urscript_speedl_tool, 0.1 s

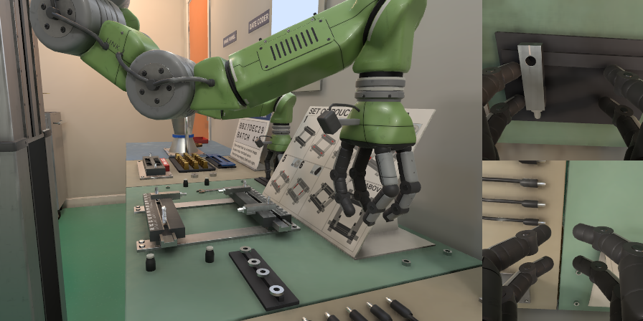R 180 145 430, 0 100 0, -41 0 91, 20, tips 18 -18 146, 18 18 146, -18 18 147, -18 -18 147. L 130 247 1045, 0 100 0, -36 0 93, 78, tips 18 47 146, 18 -47 147, -18 -47 147, -18 47 147. Base. Camera 273, 0 18 98, 100 -1 0

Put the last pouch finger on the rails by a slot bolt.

speedl(in_tool([0.000, 0.000, 0.000, 0.00, 0.00, 0.00]), a=5) # right
rq_move(215) # right
set_thumb([0.000, 0.000, 0.000]) # right
set_index([0.000, 0.000, 0.000]) # right
set_middle([0.000, 0.000, 0.000]) # right
set_ring([0.000, 0.000, 0.000]) # right
speedl(in_tool([0.001, -0.021, 0.000, 0.00, 0.00, 0.00]), a=5) # left
rq_move(143) # left
set_thumb([0.000, -0.036, 0.000]) # left
set_index([0.000, 0.040, 0.000]) # left
set_middle([0.000, 0.034, 0.000]) # left
set_ring([0.000, -0.034, 0.000]) # left
set_base([0.000, 0.000, 0.00])
